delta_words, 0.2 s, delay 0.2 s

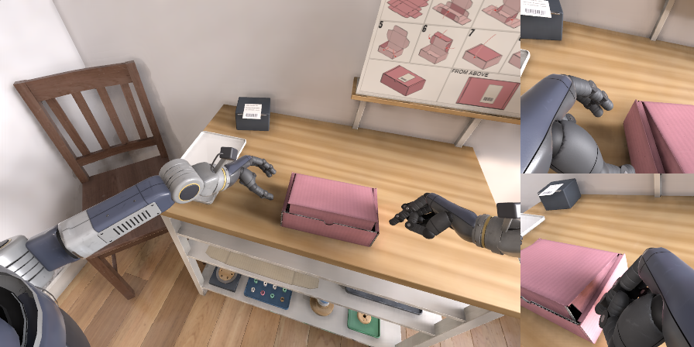R 295 469 305, -75 66 7, 9 -1 100, 0, tips 21 44 80, 17 47 124, 6 43 75, -10 41 66, -22 39 60. L 22 486 433, 77 64 -5, -7 0 -100, 67, tips 18 -5 124, 23 -87 126, 6 -87 125, -10 -41 66, -22 -39 59. Base. Head 12 46. Camera 1337, 0 72 69, 100 0 0

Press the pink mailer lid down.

R left 15 up 24 away 8 tipaway 6 ccw 10 tipright 12t501500499i500501501m500500500r500500500l500500501 L left 13 up 22 away 9 tipaway 0 close 1t498499500m500500500r500500500l500500500 B500500500
